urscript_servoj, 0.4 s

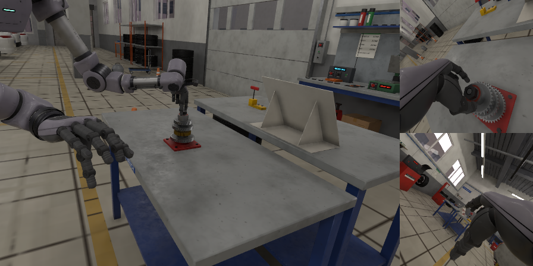R joints -8 2 120 145 36 -149, 536 -239 259, 66 -27 -70, 68 -19 71, 96, tips 15 -12 123, 26 105 124, 5 106 125, -16 106 122, -40 102 103. L joints 18 19 79 -19 -97 88, 472 519 169, 0 0 -100, 11 -99 0, 31, tips 15 -15 124, 23 -78 126, 5 -43 74, -11 -40 66, -27 -38 60. Torso joints 593. Base. Camera 768 -604 484, -17 92 -34, 98 20 7
servoj([-0.1397, 0.0303, 2.0919, 2.5327, 0.6277, -2.6061]) # right
rq_move(0) # right
set_thumb([0.015, -0.012, 0.123]) # right
set_index([0.026, 0.105, 0.124]) # right
set_middle([0.005, 0.106, 0.125]) # right
set_ring([-0.016, 0.106, 0.122]) # right
set_little([-0.040, 0.102, 0.103]) # right
servoj([0.3060, 0.3308, 1.3834, -0.3371, -1.6997, 1.5344]) # left
rq_move(173) # left
set_thumb([0.015, -0.015, 0.124]) # left
set_index([0.023, -0.078, 0.126]) # left
set_middle([0.005, -0.043, 0.074]) # left
set_ring([-0.011, -0.040, 0.066]) # left
set_little([-0.027, -0.038, 0.060]) # left
set_torso([0.593])
set_base([0.000, 0.000, 0.0000])

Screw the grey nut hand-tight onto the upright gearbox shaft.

servoj([-0.1395, 0.0315, 2.0920, 2.5344, 0.6282, -2.6064]) # right
servoj([0.3081, 0.3284, 1.3789, -0.3411, -1.7011, 1.5343]) # left
rq_move(191) # left
set_thumb([0.015, -0.020, 0.124]) # left
set_index([0.022, -0.073, 0.126]) # left
set_ring([-0.012, -0.041, 0.065]) # left
set_little([-0.027, -0.038, 0.059]) # left
